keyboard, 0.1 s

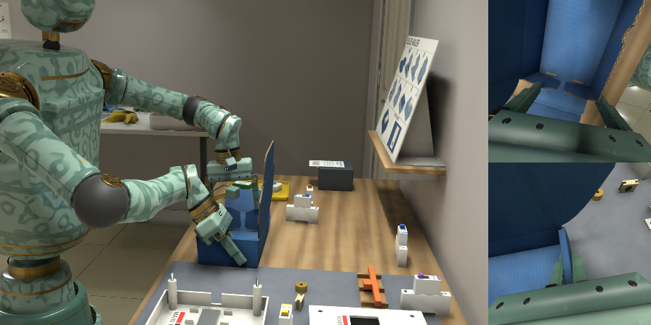R -4 510 1120, 60 79 -12, -14 -4 -99, 10. L -22 465 1339, 12 99 -1, -99 12 12, 104. Base. Camera 533, 0 25 97, 100 -1 0

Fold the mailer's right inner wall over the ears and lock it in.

R> x1 L> d1 x3
